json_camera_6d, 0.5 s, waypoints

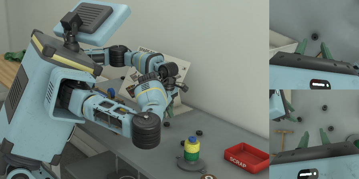R 137 102 1667, 39 63 67, 73 24 -64, 38. L 152 109 1829, 0 94 35, -61 28 -74, 48. Base. Camera 809, 0 -94 -35
{"right": {"position": [0.137, 0.102, 1.667], "rotation": [0.566, -0.739, 0.364, 0.727, 0.240, -0.643], "gripper": 0.038}, "left": {"position": [0.152, 0.109, 1.829], "rotation": [0.794, 0.213, -0.569, -0.608, 0.276, -0.745], "gripper": 0.048}, "base": [0.000, 0.000, 0.000]}

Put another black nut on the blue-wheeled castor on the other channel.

{"right": {"position": [0.138, 0.102, 1.667], "rotation": [0.566, -0.739, 0.364, 0.727, 0.240, -0.643], "gripper": 0.038}, "left": {"position": [0.148, 0.157, 1.842], "rotation": [0.794, 0.213, -0.569, -0.607, 0.276, -0.745], "gripper": 0.048}, "base": [0.000, 0.000, 0.000]}
